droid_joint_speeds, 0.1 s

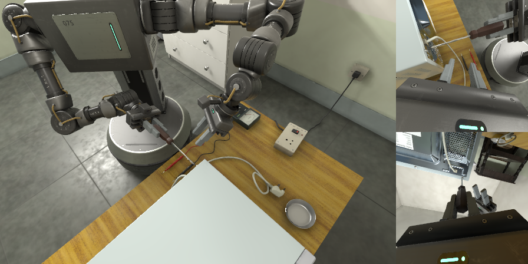R joints 38 -8 -95 105 55 -41 -18, 425 240 254, 71 71 1, -63 64 -44, 22. L joints 112 79 -108 116 -56 25 -122, 454 367 267, 21 -60 -77, -97 -24 -8, 35. Torso joints 431. Camera 821 407 801, -58 -6 -81, -3 100 -6

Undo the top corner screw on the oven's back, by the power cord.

[-0.40, -0.05, 0.43, 0.06, -0.32, 0.08, 1.62, 0.89, 0.01, 0.01, 0.00, 0.01, -0.01, 0.00, 0.00, 0.68, -0.001]
